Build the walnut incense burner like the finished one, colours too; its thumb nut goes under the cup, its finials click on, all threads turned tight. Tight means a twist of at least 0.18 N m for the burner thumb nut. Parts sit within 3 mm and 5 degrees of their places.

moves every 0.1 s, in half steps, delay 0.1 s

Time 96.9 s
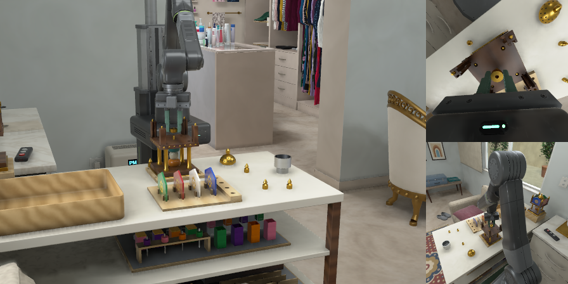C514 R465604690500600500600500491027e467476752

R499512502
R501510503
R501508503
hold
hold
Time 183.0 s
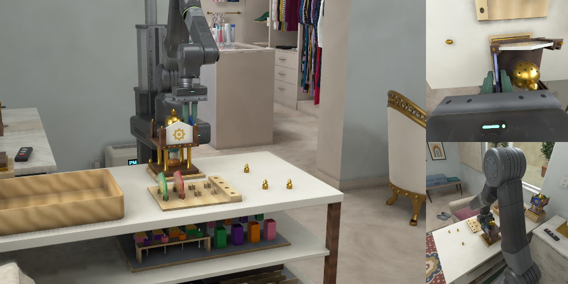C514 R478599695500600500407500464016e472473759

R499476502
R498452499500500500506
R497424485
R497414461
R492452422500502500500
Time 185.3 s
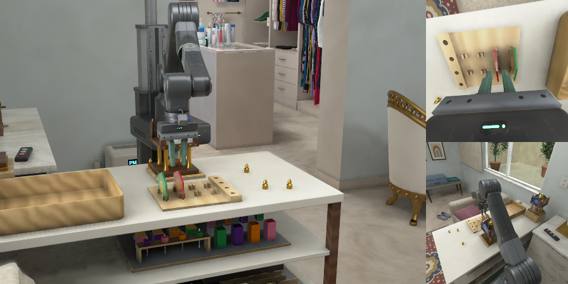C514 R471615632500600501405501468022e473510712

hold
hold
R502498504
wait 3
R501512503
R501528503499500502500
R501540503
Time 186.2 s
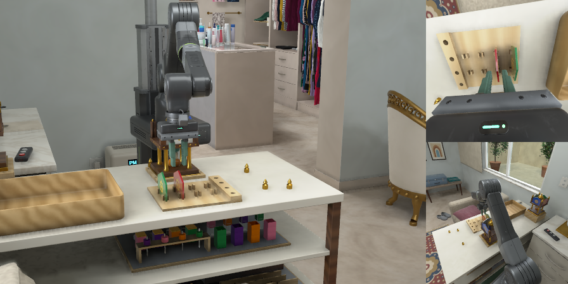C514 R472616632500600501405501468022e473511712

R501544503
R499536502
R499522502
R501508503
hold
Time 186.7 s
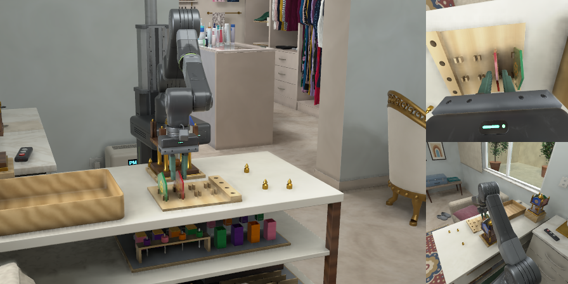C514 R472626632500600500405500468022e474515709

hold
R499498502498500499478
hold
hold
hold
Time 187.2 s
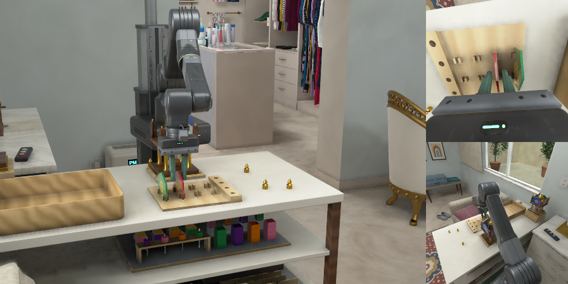C514 R471626632500600500405500468012e474515709

hold
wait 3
R501478503
R501456503
R501430505500504500500
R500410512500506500500
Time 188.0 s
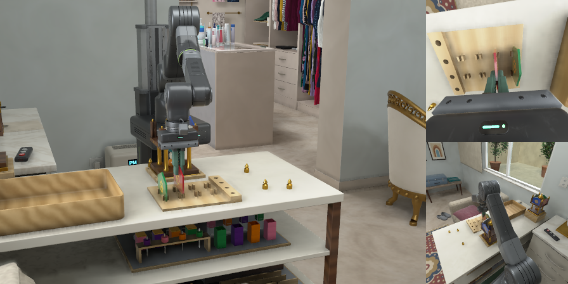C514 R472620632500600500405500468004e473513711

R497388526500514500500
R493380540500524500500
R491382557502534501500
R490388570502540501500
R488396583500548500500
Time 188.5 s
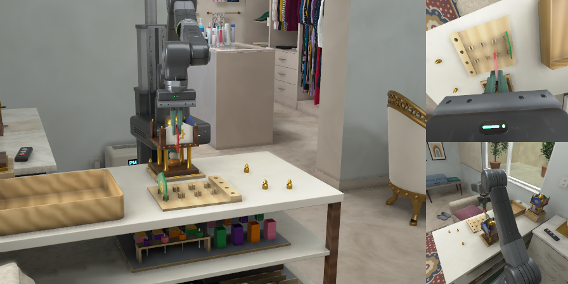C514 R470590642500600500401500489004e471495725

R486404593500556500500
R486416602500562500500
R484428608502566501500
R481442618503570499500
R480458624501574498500
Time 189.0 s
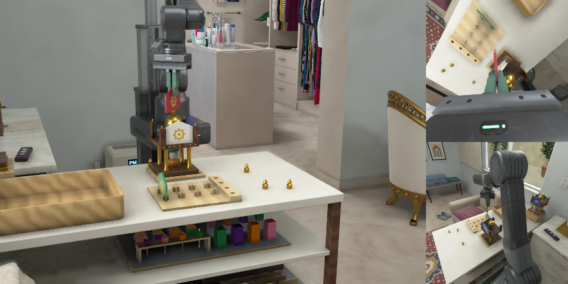C514 R466567669500600500410500544004e466475752

R481482627500578500500
R481508623502576501500
R483544603502564501500
R488568578500548500500
R493570544501528498500
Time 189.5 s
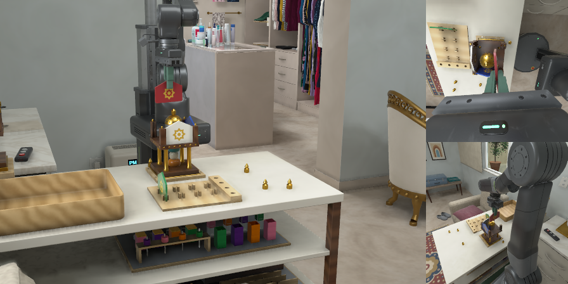C514 R460570700500600500456500590004e461466779

R498556520501512498500
R499538506500504500500
R501520503
hold
hold
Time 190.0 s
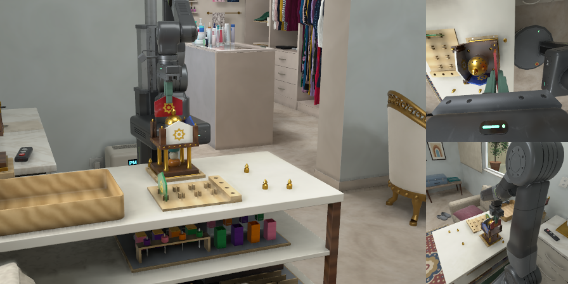C514 R460581704500600500465500594004e461466778

hold
R499500502
hold
R500506500
R500514500
R500516500
R500514500
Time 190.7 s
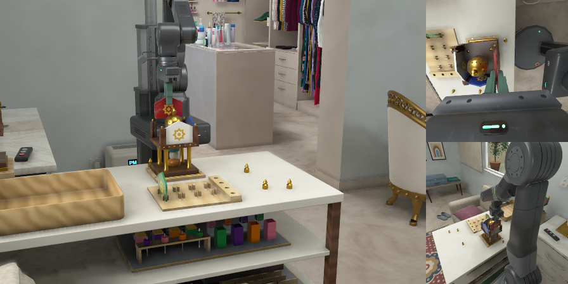C514 R460583704500600500465500594004e461467776

R500510500
R499508502
hold
hold
hold
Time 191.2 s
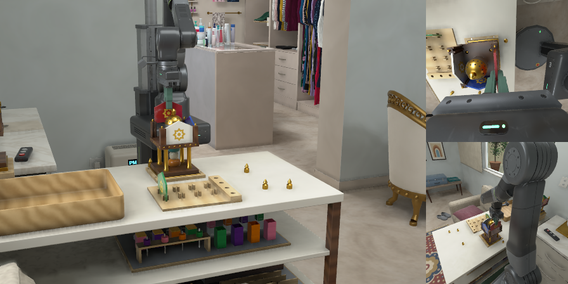C514 R460586703500600500465500594004e462467774

R501518503
R501538503
R500548500
R500546500
R501536503
R501522503
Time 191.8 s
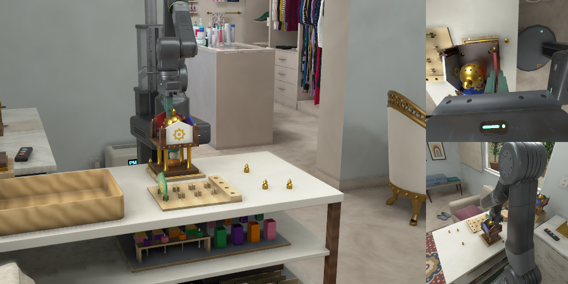C514 R460595703500600500465500594004e463469767

R499508502
R499502502
hold
hold
R499502502500500500512
hold
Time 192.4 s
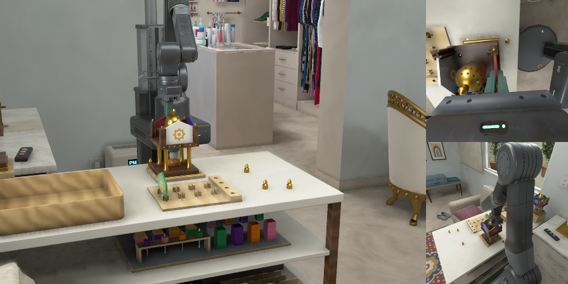C514 R460598703500600500465500594004e464470765

hold
hold
hold
hold
hold
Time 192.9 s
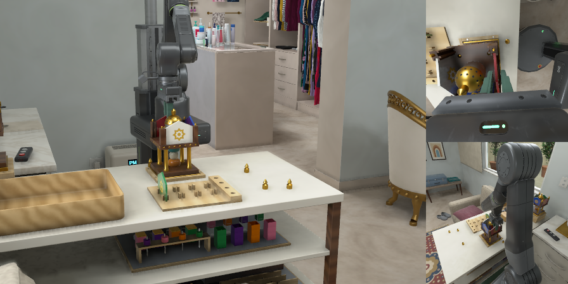C514 R460599704500600500465500594016e464470764

hold
R502480501
R500456500500500500506
R500426496500496500500
R500408484500490500500
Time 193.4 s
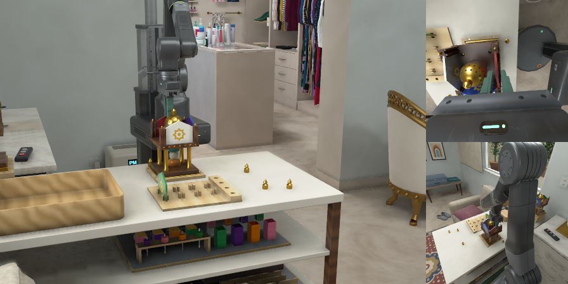C514 R460592703500600500464500593016e463469768

R500422452500472500500
R499450417502450501500
R502488388502436501500
R501516376500428500500
R499536377500428500500
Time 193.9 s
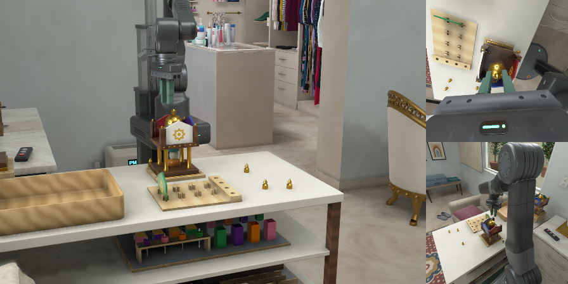C514 R460579683500600500430500571022e463470764

R498546382500430500500
R501556385498432499500
R502562388497432501500
R500566392497434501500
R499570396498438499500
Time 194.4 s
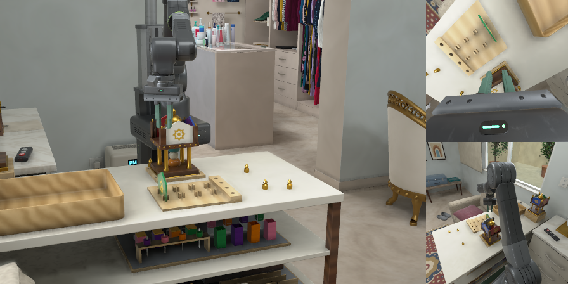C514 R460593651500600501401500513022e466487734

R500572408498446499500
R501570422499454502500
R501560445497466501500
R501546466498478499500
R501528487498490499500
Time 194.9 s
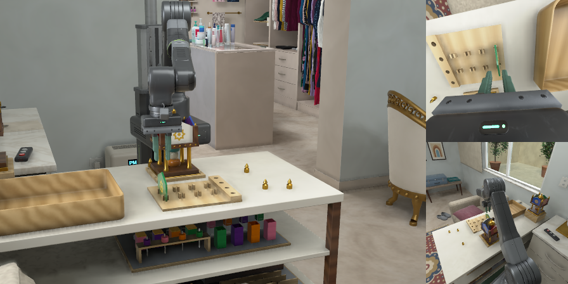C514 R460611629500600501404500471022e467509713

R502516497497496501500
R502506501
hold
hold
hold
hold
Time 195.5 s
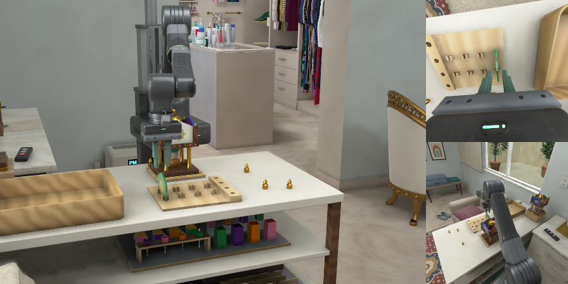C514 R460615628500600500405500468022e467513710

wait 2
R501512503
R501528503
R499542502
R499544502
R501534503501500498500
R501522503
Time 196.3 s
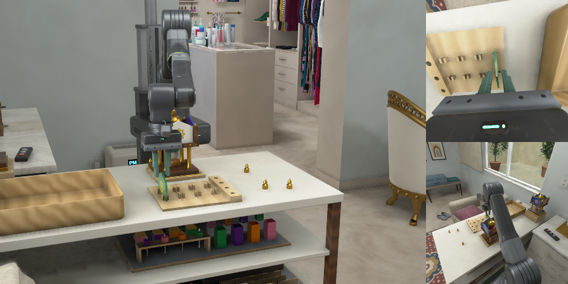C514 R460623628500600500405500468022e467517708

R501510503500500500500
hold
hold
R502496501500500500478
hold
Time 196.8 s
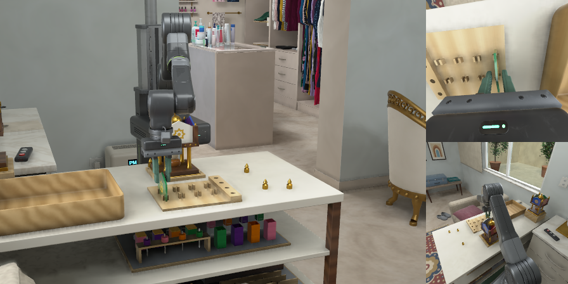C514 R460626628500600500405500468022e467518706

R501498503
hold
hold
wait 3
R501480503
R501458503
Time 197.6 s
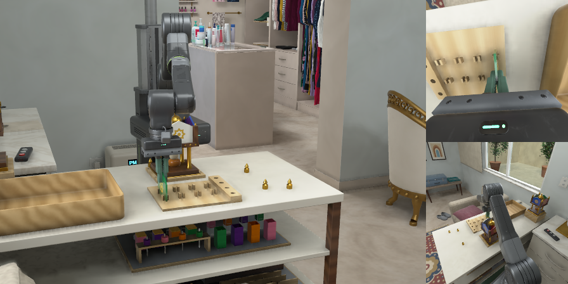C514 R460626628500600501405500468004e467518706

R499430506
R498410515
R496392532
R495384550
R491388568
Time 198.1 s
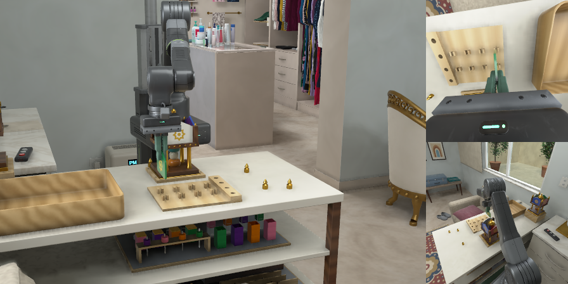C514 R459607631500600500405500468004e466507714

R489398584500498500500
R488412594
R486424605502498501500
R485438616502498501500
R485452620
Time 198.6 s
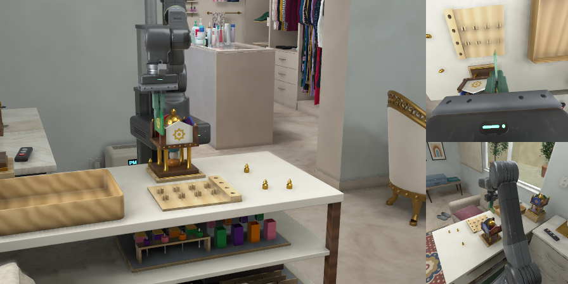C514 R456581654500600500406500467004e463483738

R485476620500498500500
R485498611
R489520579502498501500
R494532547
R498530520
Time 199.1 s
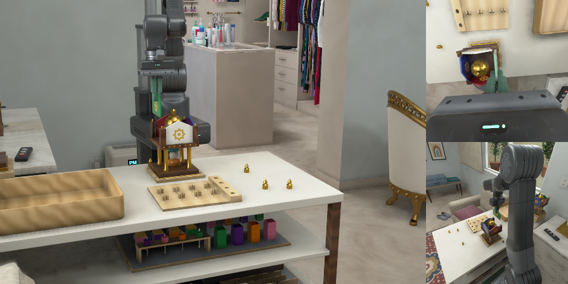C514 R452576683500600500406500465004e460471762

R501518507
hold
hold
hold
R499506502
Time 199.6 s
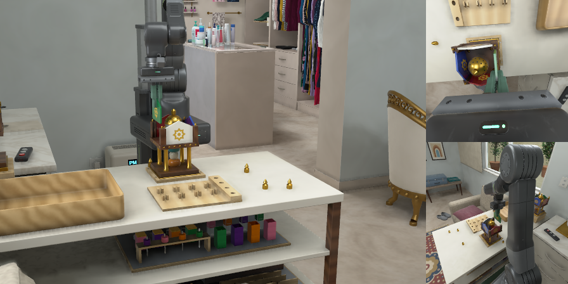C514 R451581685500600500406500465004e460471762

R499514502498500499500
R500516500
R502514501
R501510503
R501508503
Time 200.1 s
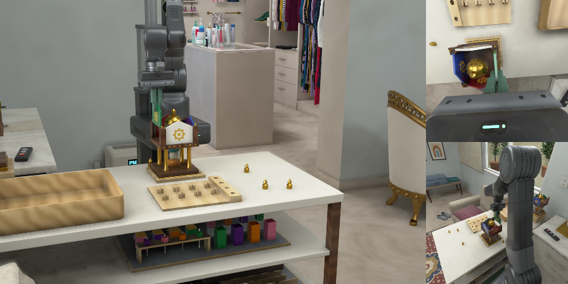C514 R451585685500600500406500465004e460472760

hold
hold
hold
R501516503
R501536503
R500548500
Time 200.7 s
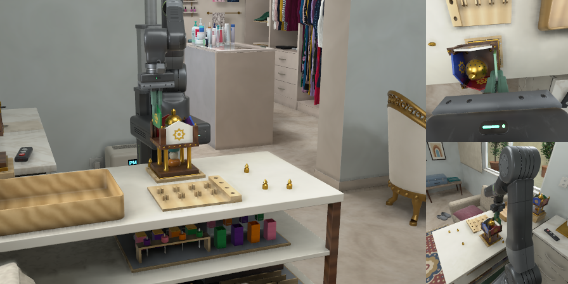C514 R451587685500600500406500465004e461472758

R500546500
R501536503
R501522503
R501508503
hold
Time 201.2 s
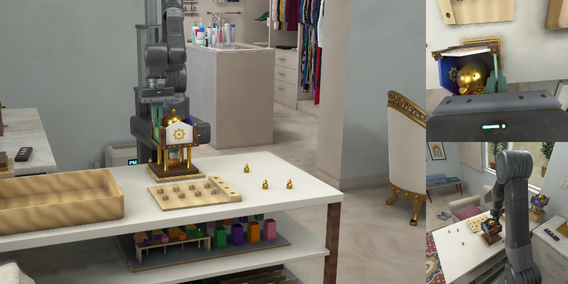C514 R452598685500600500406500465004e461475751

hold
R501502503500500500512
hold
hold
hold
R499498502
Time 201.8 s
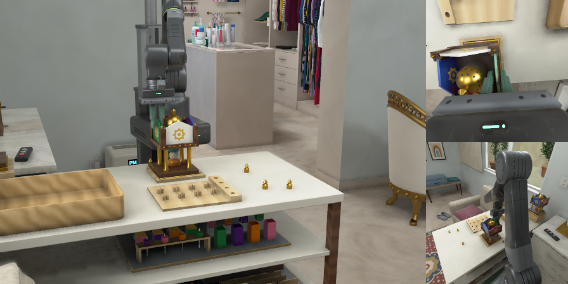C514 R452599685500600500406500465016e461476751

hold
hold
hold
hold
hold
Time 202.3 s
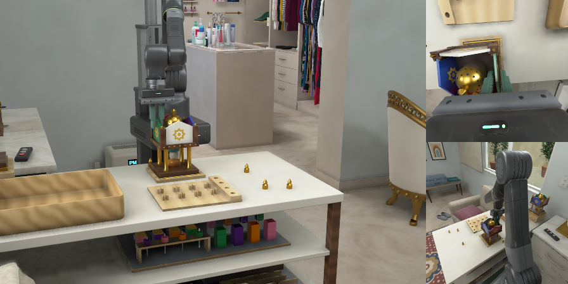C514 R451599685500600500406500465016e461476751

R501480503
R500460504498498499514
R497434510497496498500
R493420521493494496500
R481438554478484490500
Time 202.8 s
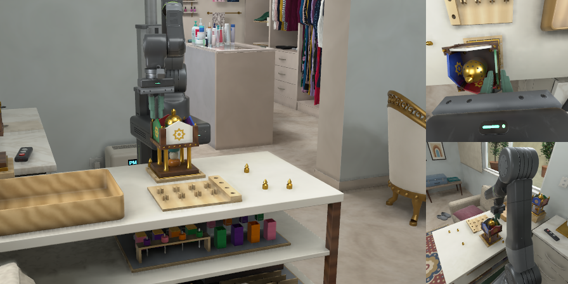C514 R451588686501600498407500463016e461473757

R469474583465476485500
R466522591464474482500
R473562579470476483500
R482584552479482488500
R489588531488488493500
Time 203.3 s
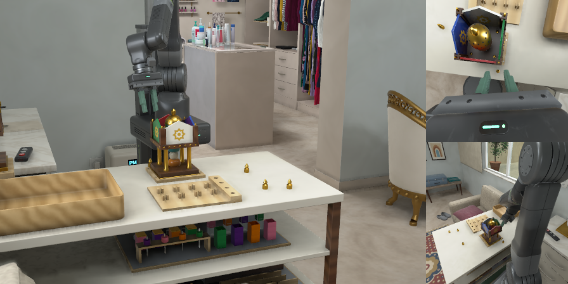C514 R444591706519594472417500445030e455466780

R495576518495494497500
R498554508498498499500
R500532504
R501518503
hold
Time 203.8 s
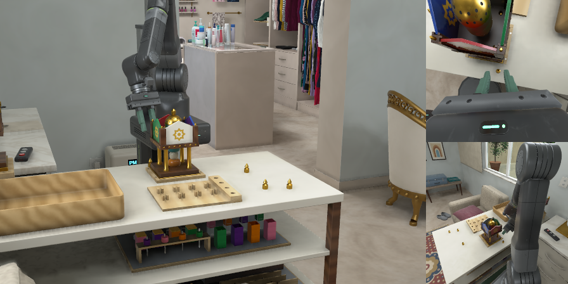C514 R442607709522593469419500442030e450469766

hold
hold
hold
hold
R501500498
hold
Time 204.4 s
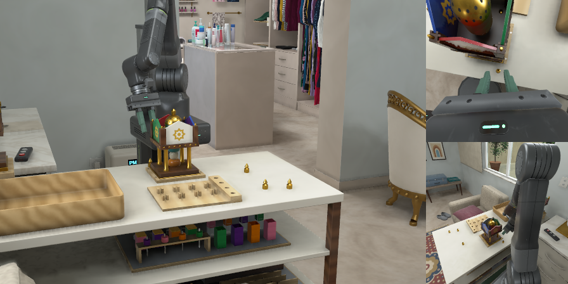C514 R442608709522593470419500442030e450470765

hold
hold
R502504501
R502516501e498516499
R502532501e499534502
R501544503e498544499
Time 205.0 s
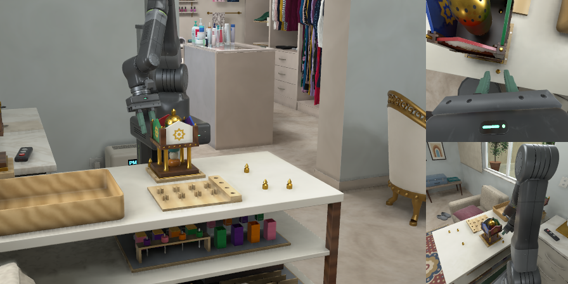C514 R443609709522593469419500442030e450471764

R499550502e497546489
R500546500e497542494
R500540500e498542499
R502536501e501540503
R502536501e500538504
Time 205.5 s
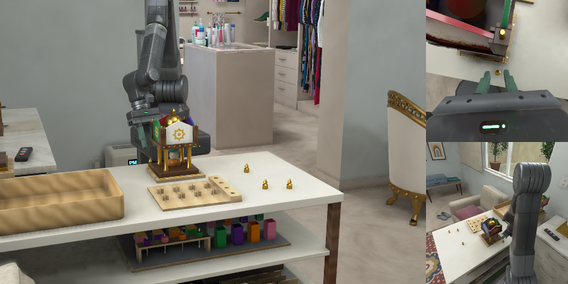C514 R442622709522593470419500442030e450483763

R502526501e503536515
R501512503e501520514
hold
hold
R500500500
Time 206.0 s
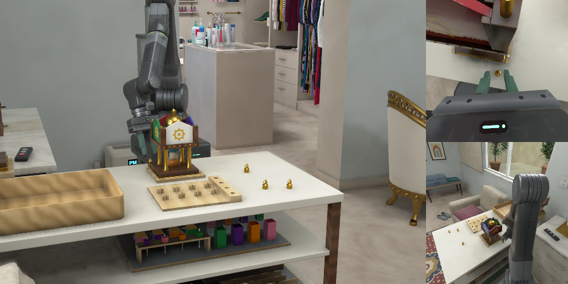C514 R443628709522593469419500442030e450490765

hold
hold
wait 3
R502520501
R502538501
R500538500
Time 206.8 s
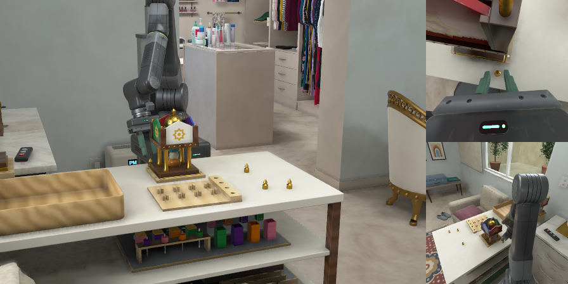C514 R443629709522593469419500442030e450491763

R501528503
R501516503
hold
hold
R502498501500500500470
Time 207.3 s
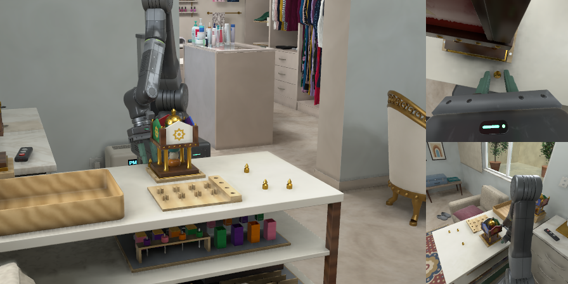C514 R443636709522593470419500442030e448494756

hold
hold
hold
hold
R500502500
hold
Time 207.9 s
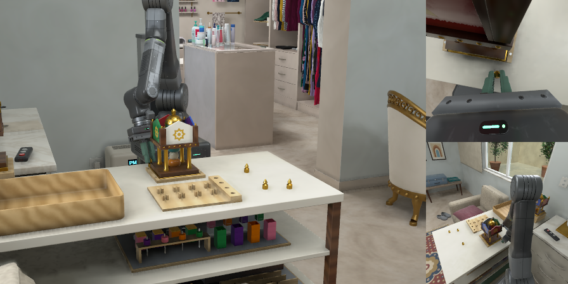C514 R443636709522593470419500442012e448494756

hold
R500482500
R500460500
R502428501500504500500
R503402499500506500500
R504384498500512500500
